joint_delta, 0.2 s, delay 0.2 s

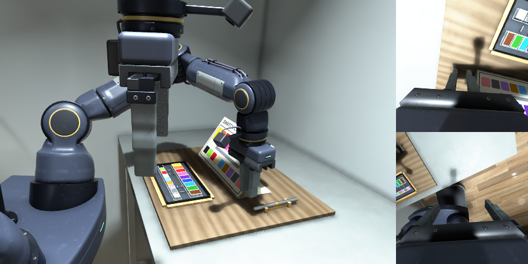R joints -37 -2 -14 97 -19 93 23, 340 -201 288, 0 0 -100, 0 -100 0, 110. L joints 16 56 58 85 -66 83 -96, 522 91 69, 4 3 -100, -49 87 0, 21. Torso joints 430. Base. Camera 385 -518 406, 2 95 -31, 100 -1 4

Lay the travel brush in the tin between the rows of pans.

L477535488452476495425500 B500500500
